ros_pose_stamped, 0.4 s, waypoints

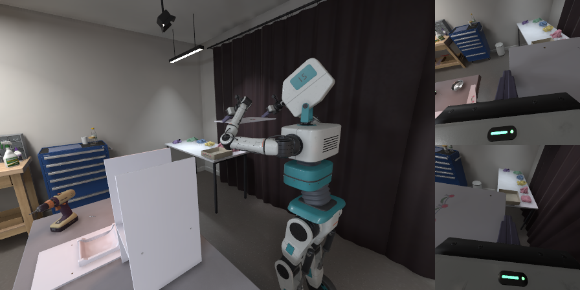R 609 -271 583, 86 -8 -50, -7 -100 4, 0. L 619 163 581, 87 3 -50, 2 -100 -3, 0. Base. Camera -466 1013 703, 79 -57 -22, -59 -81 -3
right_pose: {position: {x: 0.6094, y: -0.2709, z: 0.5831}, orientation: {x: 0.866, y: -0.022, z: 0.499, w: 0.033}}
right_gripper: {position: 0.0000}
left_pose: {position: {x: 0.6189, y: 0.1630, z: 0.5809}, orientation: {x: -0.865, y: -0.003, z: -0.501, w: 0.017}}
left_gripper: {position: 0.0000}
base: {forward: 0.0000, left: 0.0000, turn_left: 0.000}

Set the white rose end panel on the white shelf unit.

right_pose: {position: {x: 0.6071, y: -0.2467, z: 0.5867}, orientation: {x: 0.863, y: -0.001, z: 0.505, w: 0.004}}
left_pose: {position: {x: 0.6152, y: 0.1408, z: 0.5848}, orientation: {x: -0.862, y: 0.017, z: -0.507, w: -0.012}}
base: {forward: 0.0107, left: 0.0001, turn_left: 0.053}
